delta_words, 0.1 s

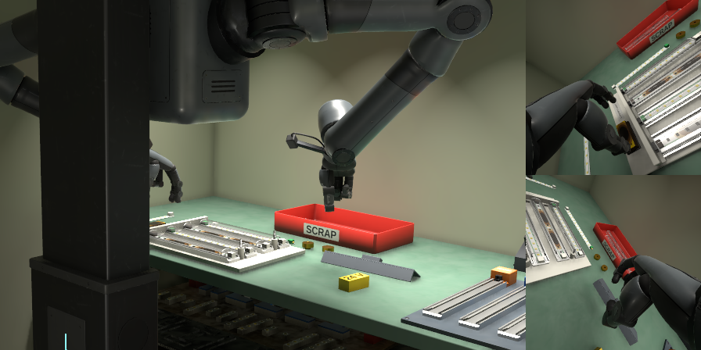R 149 335 1591, -1 100 0, 19 0 98, 19, tips 17 22 107, 26 71 109, 6 44 74, -13 40 67. L -240 372 1846, 2 100 0, -66 1 -75, 78, tips 17 0 124, 28 -94 125, 6 -94 125, -13 -40 67. Base. Camera 1331, 0 16 99, 100 -2 0

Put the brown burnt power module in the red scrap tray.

R right 0t500500500i500500500m500500499r500500500 L left 16 down 1 tipaway 0 open 1t500500500i500500500m500499500r500500500 B500500500
